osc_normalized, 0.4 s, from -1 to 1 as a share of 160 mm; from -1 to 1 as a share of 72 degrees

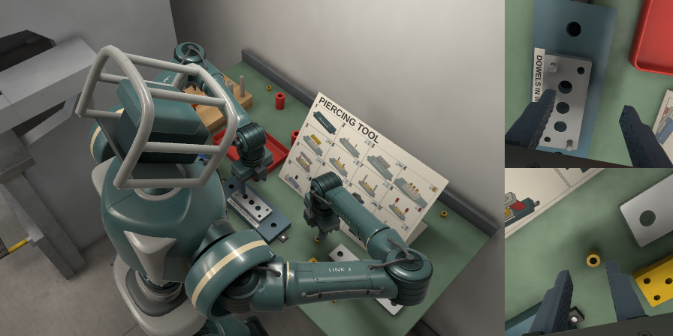R 373 -126 57, 0 0 -100, -24 -97 0, 35. L 312 92 84, 1 2 -100, 100 4 1, 66. Base. Camera -116 -526 1160, 34 49 -80, 80 -59 -2

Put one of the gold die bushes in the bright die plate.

[0.000, 0.000, 0.000, 0.000, 0.000, 0.000, 0.37, 0.389, 0.419, 0.103, 0.037, 0.005, -0.123, 0.37, 0.000, 0.000, 0.000]
